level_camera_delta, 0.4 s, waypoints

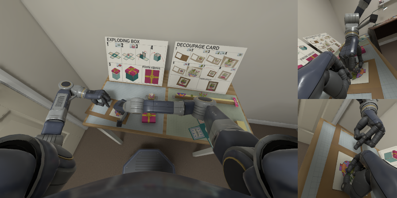R -176 584 281, -10 99 6, -85 -11 51, 0, tips 18 36 106, 18 59 108, 7 43 71, -10 41 63, -22 39 57. L -252 538 310, 52 82 -23, -85 51 -11, 0, tips 21 -44 80, 17 -46 124, 6 -44 74, -10 -40 66, -22 -38 60. Base. Head 0 56. Camera 582, 0 83 56, 100 0 0

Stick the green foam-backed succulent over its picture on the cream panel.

R503501502500464499500t499501500i501498500m500500500r500499501l500500500 L500501500500500500500t500500500i499499501m500500500r500501500l500500500 B500500500
